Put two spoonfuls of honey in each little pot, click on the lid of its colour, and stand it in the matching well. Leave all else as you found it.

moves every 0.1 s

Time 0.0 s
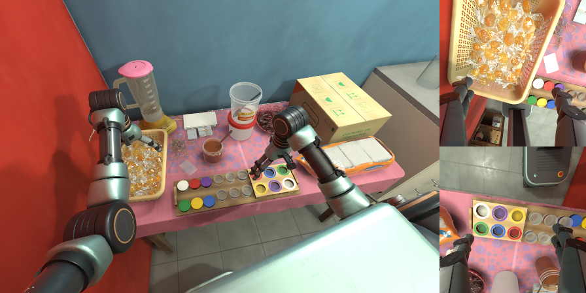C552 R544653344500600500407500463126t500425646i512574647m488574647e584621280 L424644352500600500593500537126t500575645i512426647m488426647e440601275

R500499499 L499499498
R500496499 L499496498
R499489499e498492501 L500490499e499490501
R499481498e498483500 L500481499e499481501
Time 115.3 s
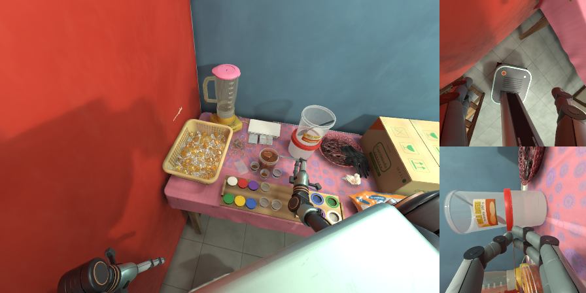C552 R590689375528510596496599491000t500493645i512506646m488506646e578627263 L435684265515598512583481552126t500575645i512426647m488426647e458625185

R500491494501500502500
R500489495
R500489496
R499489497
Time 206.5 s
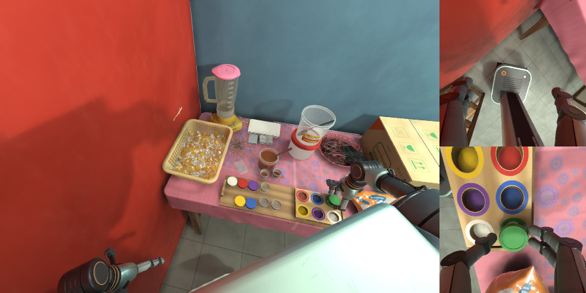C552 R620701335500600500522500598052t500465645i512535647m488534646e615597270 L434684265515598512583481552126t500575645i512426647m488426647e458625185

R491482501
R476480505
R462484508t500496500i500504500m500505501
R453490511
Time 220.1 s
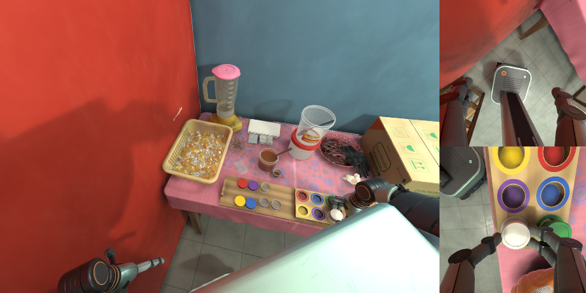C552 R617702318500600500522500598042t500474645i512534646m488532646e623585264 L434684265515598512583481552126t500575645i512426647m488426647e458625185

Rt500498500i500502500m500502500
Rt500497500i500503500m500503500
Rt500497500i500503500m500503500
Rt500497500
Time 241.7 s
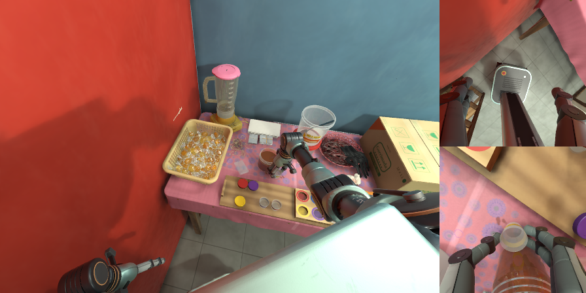C552 R567708372500600500409500459036t500473646i512526647m488526647e569617300 L435684265515598512583481552126t500575645i512426647m488426647e458625185

hold
hold
Ri500499500
Rt500501500i500499500
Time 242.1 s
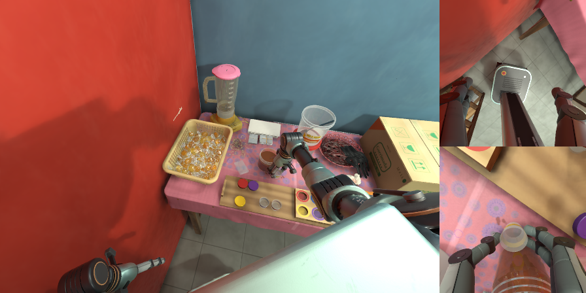C552 R567708372500600500409500459036t500473646i512526647m488526647e569617300 L435684265515598512583481552126t500575645i512426647m488426647e458625185

R499498499t500498500i500501500m500502500
Rt500497500i500503500m500503500
Rt500495500i500505500m500505500
Rt500493500i500507500m500507500
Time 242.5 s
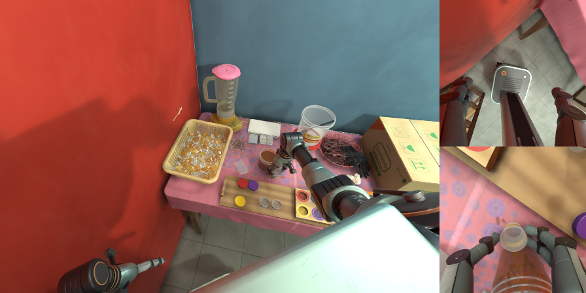C552 R567708372500600500409500459043t500470646i512530647m488530647e569617299 L435684265515598512583481552126t500575645i512426647m488426647e458625185

Rm500505500
hold
hold
hold
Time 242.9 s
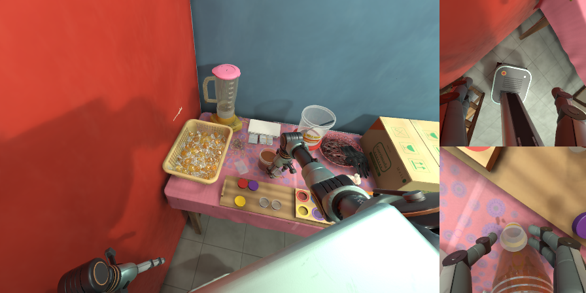C552 R567708372500600500409500459051t500465646i512534647m488534647e569617299 L435684265515598512583481552126t500575645i512426647m488426647e458625185

hold
hold
R500495499
R500489499
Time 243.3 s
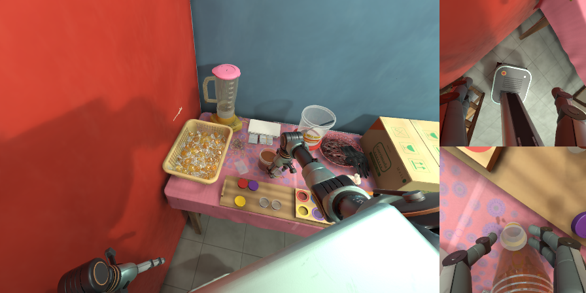C552 R567706372500600500409500459051t500465646i512534647m488534647e569617299 L435684265515598512583481552126t500575645i512426647m488426647e458625184

R500483495500502500500
R498478487500508500500
R496477477500516500500
R493477468500525500500
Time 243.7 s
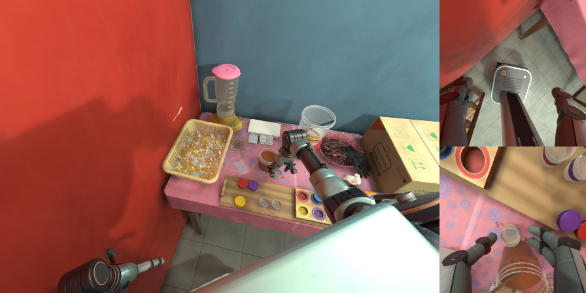C552 R566698366500600500403500475051t500465646i512534647m488534647e576619291 L435684264515598512583481552126t500575645i512426647m488426647e458625184

R492482463500532500500
R492490465500536500500
R492497469500538501500
R493499470500540501500
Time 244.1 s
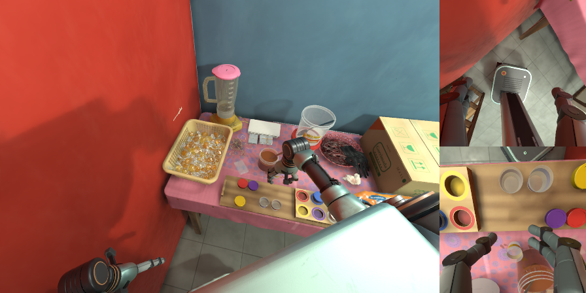C552 R563695354500600500402500520051t500465646i512534647m488534647e584622278 L435684265515598512583481552126t500575645i512426647m488426647e458625185

R494500470500540500500
R494500469500540500500
R494500470500539500500
R494499471500539500500
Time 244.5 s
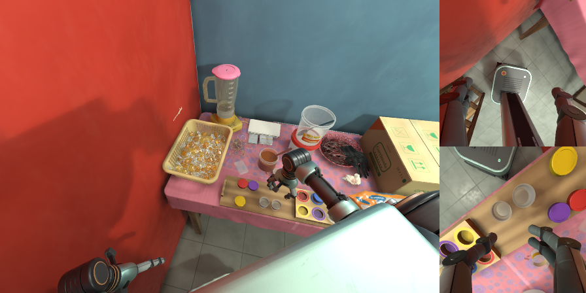C552 R560695340500600500433500574051t500465646i512534647m488534647e588622268 L435684265515598512583481552126t500575645i512426647m488426647e458625185

R494499473500535501500
R495499478500529501500
R496500483500522500500
R497500489500514500500
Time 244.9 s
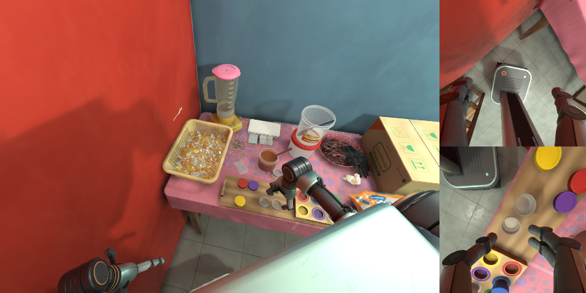C552 R558695332500600500466500594051t500465646i512534647m488534647e590621261 L435684265515598512583481552126t500575645i512426647m488426647e458625185

R499500493500508500500
hold
R500499499500501500500
hold
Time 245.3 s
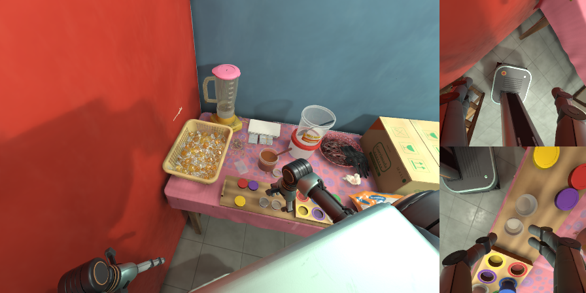C552 R558695331500600500471500596051t500465646i512534647m488534647e591621259 L435684265515598512583481552126t500575645i512426647m488426647e458625185

hold
R499504499
R499510499
R499517499
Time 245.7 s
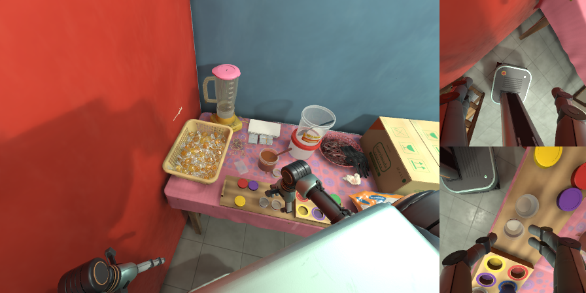C552 R558698331500600500471500596051t500465646i512534647m488534647e589622259 L435684265515598512583481552126t500575645i512426647m488426647e458625185

R500520499
R500517499
R500511500500500500500t500505500i500495500m500495500
R500506500t500506500i500494500m500494500
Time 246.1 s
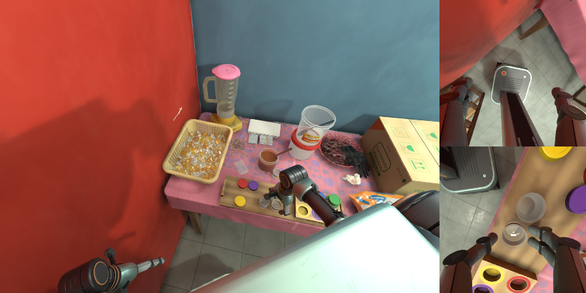C552 R558705331500600500471500596047t500467646i512532647m488532647e586624259 L435684265515598512583481552126t500575645i512426647m488426647e458625185

R500503499
Rt500504499i500497499m500497499
Rt500511497i500492498m500492498
Rt500504499i500497499m500497499
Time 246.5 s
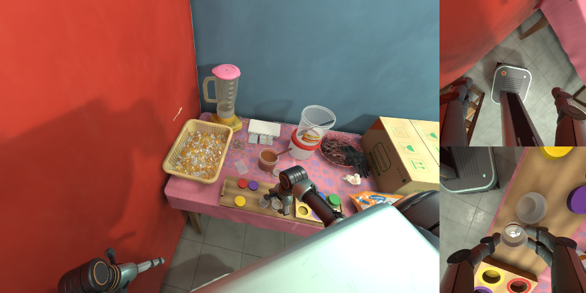C552 R558705331500600500471500596034t500475645i512526646m488526646e585624259 L435684265515598512583481552126t500575645i512426647m488426647e458625185

Rt500507498i500494499m500494499
R499498499t500498501i500500501m500500501
R499491499
R500482500
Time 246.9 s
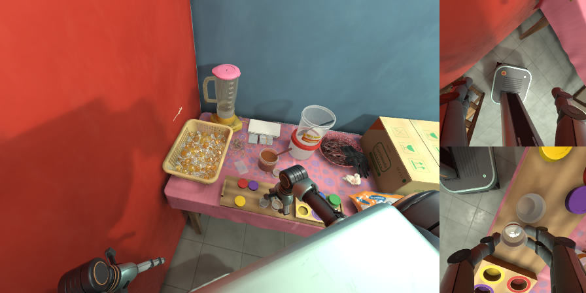C552 R558703330500600500471500596037t500473646i512527647m488526647e586624259 L435684265515598512583481552126t500575645i512426647m488426647e458625185

R499469504500498500500i500499500
R498462510500494500500
R494473526500485500500
R491491542499476500500
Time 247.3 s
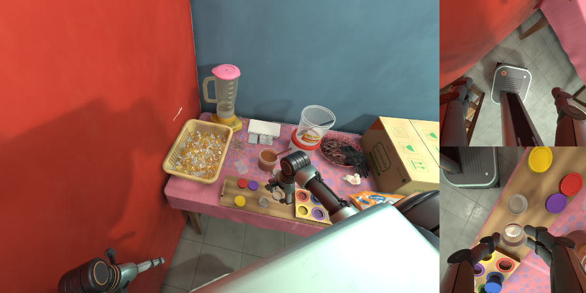C552 R557692339500600500456500590037t500472646i512526647m488526647e589622264 L434684265515598513583481552126t500575645i512426647m488426647e458625185

R488500552499471500500t500501500
R488501555500469500500
R489501552501470500500
R491502546501473500500
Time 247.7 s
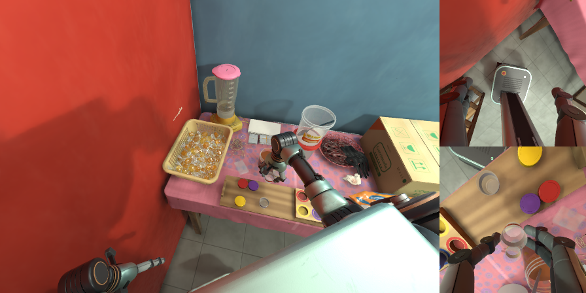C552 R553693360500600499423500564036t500473646i512526647m488526647e575624282 L435684265515598512583481552126t500575645i512426647m488426647e458625184

R494511535501480499500
R497520523501488499500i500499499
R500526511
R501526506t500501499
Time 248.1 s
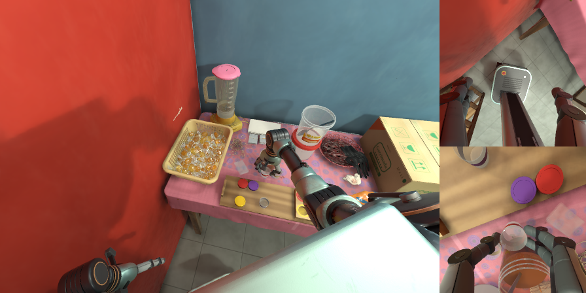C552 R551702370500600499414501551036t500473646i512526646m488526647e565621294 L435684265515598512583481552126t500575645i512426647m488426647e458625184

R502522502
R501515501
hold
R500501499500500500500t500501500
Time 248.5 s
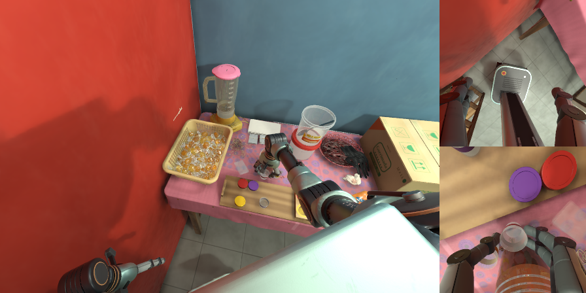C552 R552708371500600500414500551036t500473645i512526646m488526647e562620297 L435684265515598512583481552126t500575645i512426647m488426647e458625184

hold
hold
Ri500499500
hold
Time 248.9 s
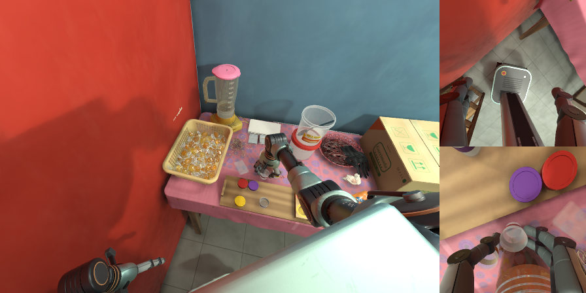C552 R552708371500600500414500551036t500473645i512526646m488526647e562620297 L435684265515598512583481552126t500575645i512426647m488426647e458625185

hold
Rt500496500i500504500m500504499
Rt500491500i500508500m500507499
R500498499i500508500
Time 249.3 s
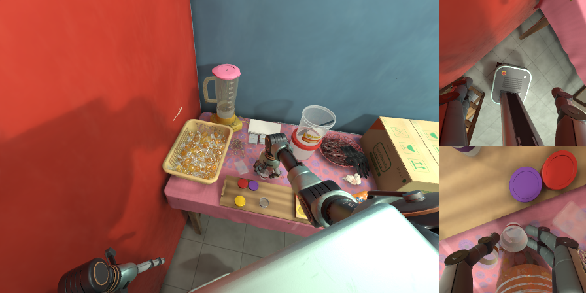C552 R552708371500600500414500551046t500468645i512531646m488530646e562620297 L435684265515598512583481552126t500575645i512426647m488426647e458625185

Rt500495500i500505500m500504500
Rt500499500
hold
R500497499
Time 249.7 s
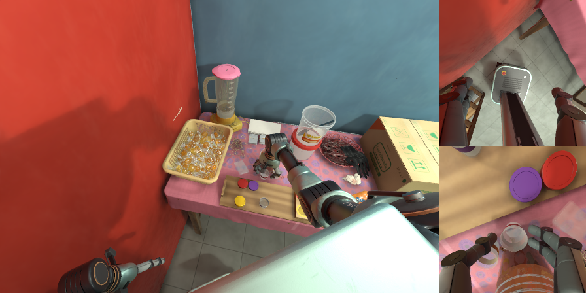C552 R552707371500600500414500551051t500465645i512534646m488533646e562620297 L435684265515598512583481552126t500575645i512426647m488426647e458625185

R500490499
R499483496500501500500
R497476485500505500500
R495473472500511500500t500499500i500501500m500502500
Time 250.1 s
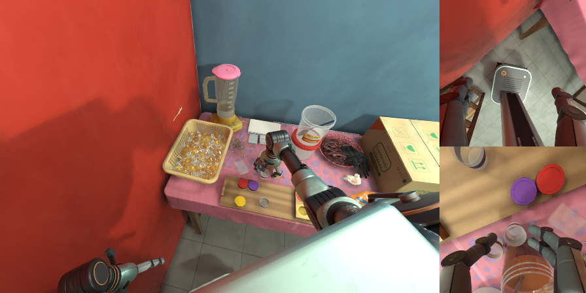C552 R551700367500600500417500556051t500465645i512534646m488533646e565622293 L435684264515598512583481552126t500575645i512426647m488426647e458625184

R494477460500520500500
R493485453500527500500
R491493448500533500500
R491498448500535501500
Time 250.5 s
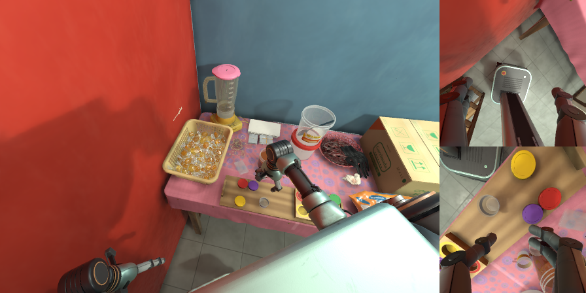C552 R548695348501600500446500584053t500464645i512534646m488534646e573627275 L435684265515598512583481552126t500575645i512426647m488426647e458625185

R492500456500532501500
R494500465499526500500
R496500476499518500500
R497500485500511500500
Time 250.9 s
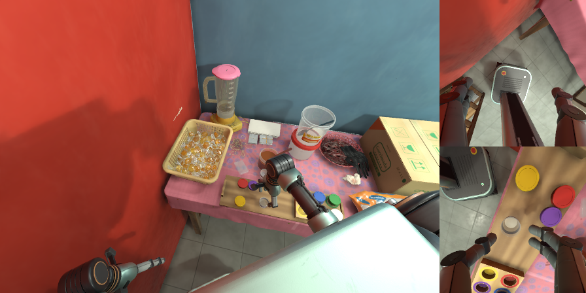C552 R546695335500600500476500597053t500464645i512534646m488534646e576628263 L435684265515598512583481552126t500575645i512426647m488426647e458625185

R499499493500505500500
hold
hold
hold
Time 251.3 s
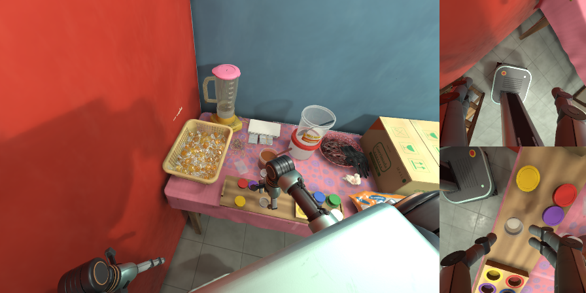C552 R546695334500600500479500598053t500464645i512534646m488534646e576628261 L435684265515598512583481552126t500575645i512426647m488426647e458625185

R499504499
R499510498
R499517498
R500521498
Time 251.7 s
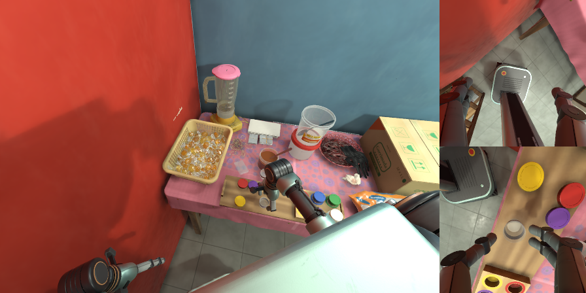C552 R545701333500600500479500598053t500464645i512534646m488534646e575628261 L435684265515598512583481552126t500575645i512426647m488426647e458625185

R500518499
R500512499t500504500i500496500m500496500
R500506499t500505500i500495500m500495500
R500503499
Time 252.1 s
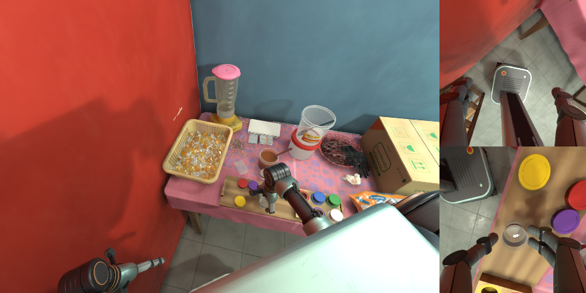C552 R545705333500600500479500598046t500468645i512531646m488531646e572629261 L435684265515598512583481552126t500575645i512426647m488426647e458625185

Rt500505500i500495500m500495500
Rt500504500i500495500m500495500
Ri500497500m500498500
Rt500511497i500492498m500492498
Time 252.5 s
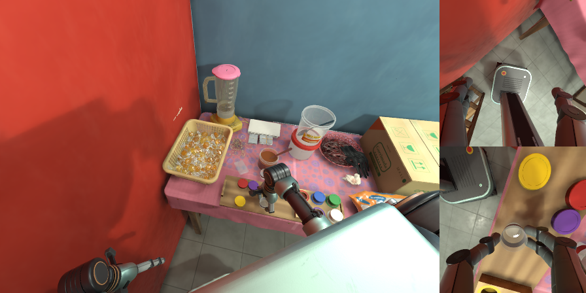C552 R545706333500600500479500598037t500472645i512527646m488527646e572629261 L435684265515598512583481552126t500575645i512426647m488426647e458625185

Rt500503500i500498500m500498500
Rt500506499i500495499m500495499
R500497499t500503500i500496500m500496500
R500491499t500504499
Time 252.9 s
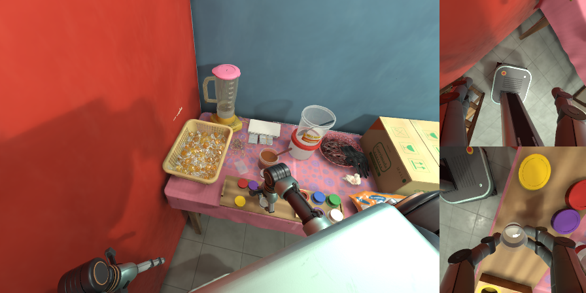C552 R545705333500600500479500598034t500474645i512525646m488525646e572629261 L435684265515598512583481552126t500575645i512426647m488426647e458625185

R500482500i500497500m500497500
R499468503t500502500i500498500m500498500
R498462509t500501500i500499500m500499500
R496475526
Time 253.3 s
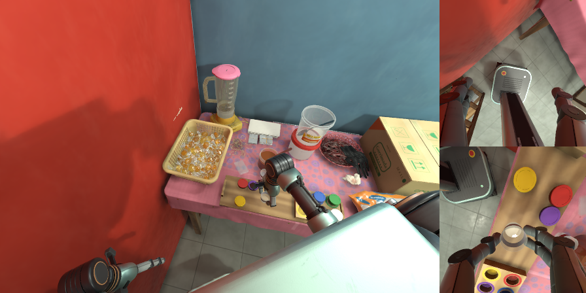C552 R545693336500600500479500598035t500474645i512525647m488526647e576628262 L435684265515598512583481552126t500575645i512426647m488426647e458625185

R493491542500501500500t500501500
R491499551m500499500
R491501552500501500500
R491501551500501500500t500501500i500500499
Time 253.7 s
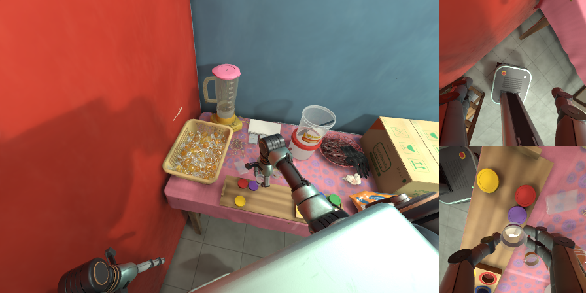C552 R542693357500600499480501598035t500473646i512525647m488526647e567627279 L435684265515598512583481552126t500575645i512426647m488426647e458625184

R492500550501501500500
R492500550501501500500m500500499
R493503546
R497513533501501500500
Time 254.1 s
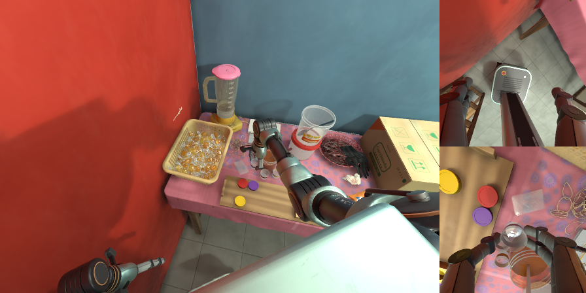C552 R538694378500600500481500598036t500473646i512526646m488526646e555619300 L435684265515598512583481552126t500575645i512426647m488426647e458625185

R502524517t500500499
R505528506t500501499i500499500m500499500
R505525502
R504519499t500504499i500497500m500497500
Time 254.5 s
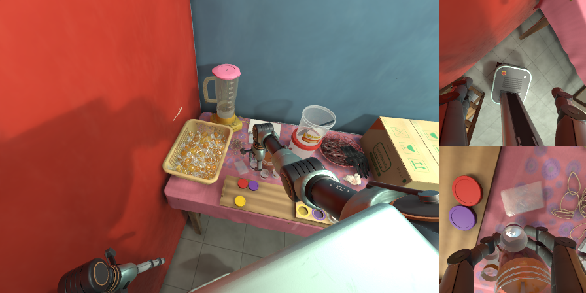C552 R540705381500600500482500598036t500473645i512526646m488526646e550612310 L435684264515598512583481552126t500575645i512426647m488426647e458625184

R502512499t500506499i500496500m500495500
hold
R500501499t500504499m500496499
Rt500503499i500498499m500498499
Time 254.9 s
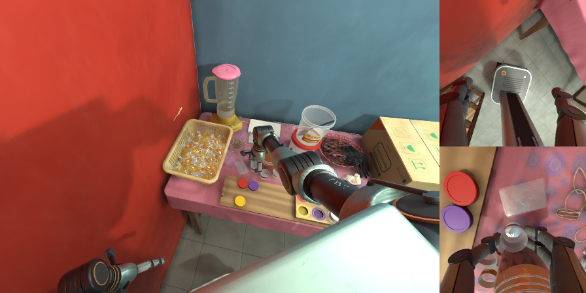C552 R540708381500600500482500598034t500474645i512525647m488525647e549609313 L435684264515598512583481552126t500575645i512426647m488426647e459625184

R500499498t500502500
Rt500501500i500499500m500499500
Rm500499500
Rt500501500i500499500
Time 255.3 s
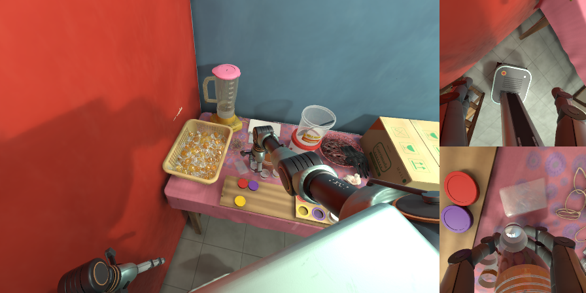C552 R540708381500600500482500598035t500474645i512526647m488526646e549609312 L435684264515598512583481552126t500575645i512426647m488426647e458625184

Ri500499500m500499500
hold
Rt500501500
hold
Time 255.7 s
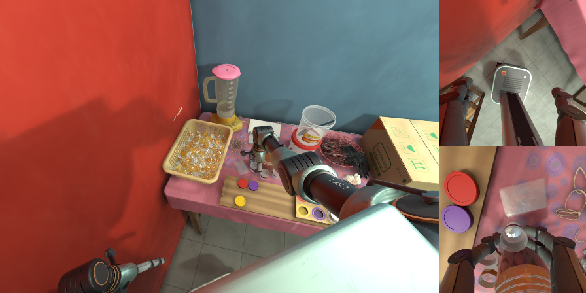C552 R540708381500600500482500598035t500473646i512526647m488526647e549609312 L435684264515598512583481552126t500575645i512426647m488426647e458625184

hold
Rt500501500i500499500m500499500
R501498498t500501500i500499500m500499500
Rt500499500i500501500m500501500
